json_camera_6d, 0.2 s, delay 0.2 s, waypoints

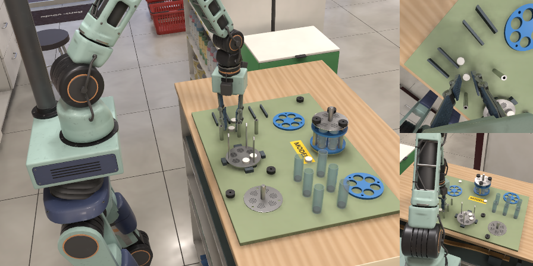R 98 -29 1445, 7 82 56, 96 11 -27, 31. Base. Camera 832, -7 -82 -56
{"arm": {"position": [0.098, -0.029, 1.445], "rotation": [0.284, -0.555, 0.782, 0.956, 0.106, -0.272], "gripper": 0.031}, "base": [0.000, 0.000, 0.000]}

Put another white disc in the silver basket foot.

{"arm": {"position": [0.098, -0.029, 1.446], "rotation": [0.290, -0.553, 0.781, 0.955, 0.109, -0.277], "gripper": 0.012}, "base": [0.000, 0.000, 0.000]}
